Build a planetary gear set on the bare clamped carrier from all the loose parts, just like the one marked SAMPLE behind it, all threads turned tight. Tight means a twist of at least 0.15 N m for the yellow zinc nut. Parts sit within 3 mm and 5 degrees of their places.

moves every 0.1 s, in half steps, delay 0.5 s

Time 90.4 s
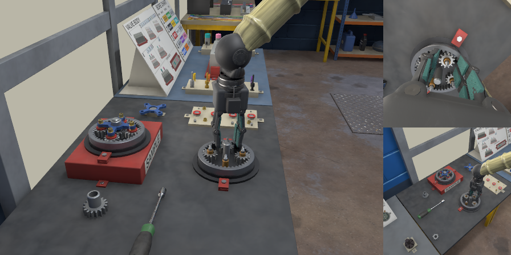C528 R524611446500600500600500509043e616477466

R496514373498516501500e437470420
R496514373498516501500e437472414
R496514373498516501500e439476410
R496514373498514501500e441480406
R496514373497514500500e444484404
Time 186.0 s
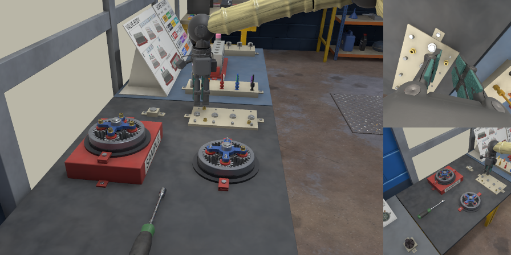C528 R508613517500600499492501600035e623522497

R500496497
hold
R499498498
hold
R499500498500500500485
R500508500500506500500
R500518500500514500500
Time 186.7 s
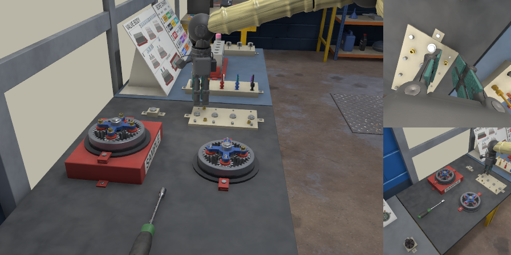C528 R508613517500600500492500600035e623521496

R500528500500514500500
R500530500e495514504
R500520500e498514504
R502508499
hold
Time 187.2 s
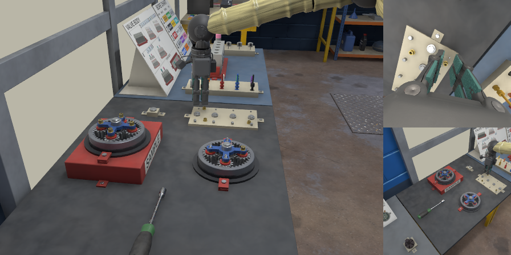C528 R508614517500600500495500600021e622522496

hold
R499498498500500500480
hold
hold
hold
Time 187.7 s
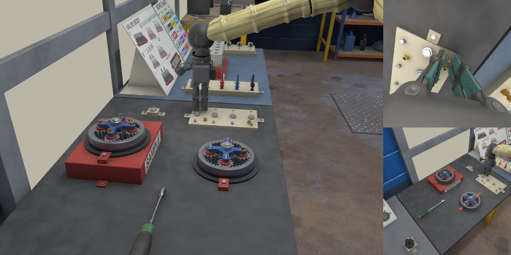C528 R508619517500600500499500600020e621524497

hold
hold
R500482497
R501466492500496500500
R502460470500482500500
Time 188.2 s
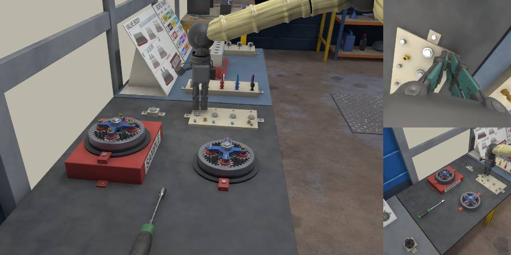C528 R507619517500600500499500600009e621524497

R503466446502464499500
R505474417502442499500e518490501
R510482393500426500500e520494502
R511484379500416500500e516492500
R508482371499412498500e506490498
R508482369499410498500e496490495
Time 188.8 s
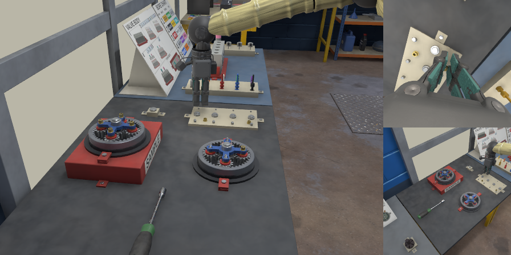C528 R508613513500600500490500600009e623522496

R508484369499410498500e491490495
R509484370499410498500e487490493
R509484370499410498500e480490491
R511484372499410498500e473488488
R510484377499414498500e469486486
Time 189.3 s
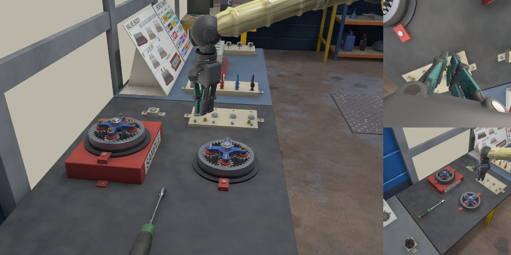C528 R510608483500600501427499568009e627518496

R508488397499428498500e470490488
R505496419497446500500
R503508452497466500500
R501516476497482500500
R500512490
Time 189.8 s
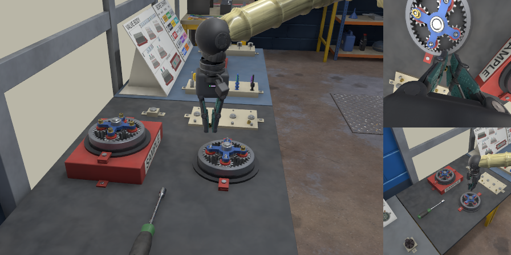C528 R513604449500600501400500491009e622515494

hold
R500500500
R500500500
hold
hold
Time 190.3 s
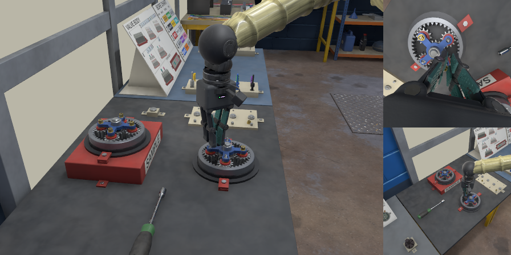C528 R514605434500600500410500456009e616514491

hold
R500502500
hold
R500500500
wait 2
R500506497
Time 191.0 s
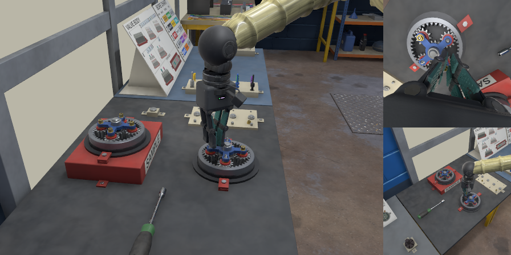C528 R514605434500600499410500456009e616514491

R500512497
R499514498
R500512500
R500508500
hold
